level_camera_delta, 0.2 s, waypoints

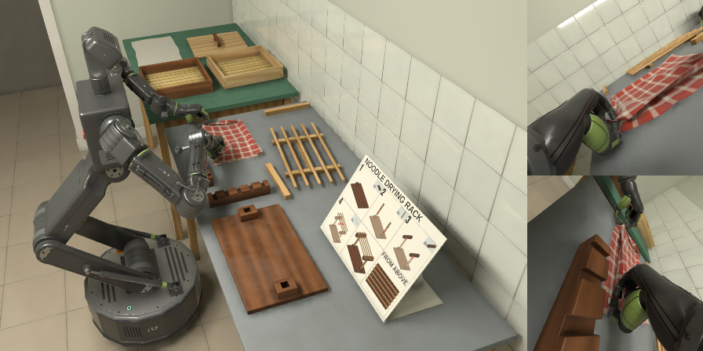R -223 1158 1729, 36 93 12, -7 -10 99, 0, tips 17 35 106, 20 49 107, 7 45 63, -10 43 56, -22 42 51. L -300 1152 1992, 54 84 -4, -84 53 -13, 0, tips 17 -37 106, 19 -51 108, 6 -45 63, -10 -43 56, -22 -42 51. Base. Camera 1166, -2 59 81, 100 3 0

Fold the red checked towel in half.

R500501500500500500500t500498500i499509500m500499503r500498506l501499503 L500500500500500500500t500504501i499492499m500501507r500502506l500501503
